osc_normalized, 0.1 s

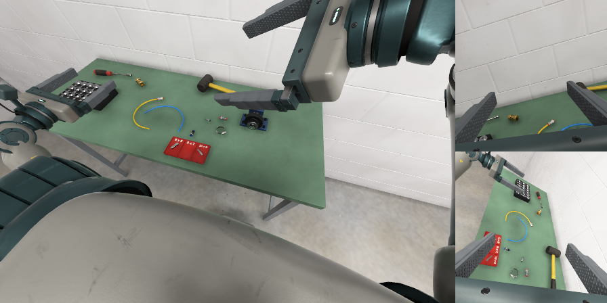R 378 100 1273, 30 82 -50, 90 -6 43, 128. L 399 603 1118, 99 9 -7, 8 -99 -13, 128. Camera 117 25 1424, 48 17 -86, 34 -94 0

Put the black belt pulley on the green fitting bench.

[0.015, 0.012, -0.013, -0.001, 0.002, -0.028, -1.00, 0.000, 0.000, 0.000, 0.000, 0.000, 0.000, -1.00]
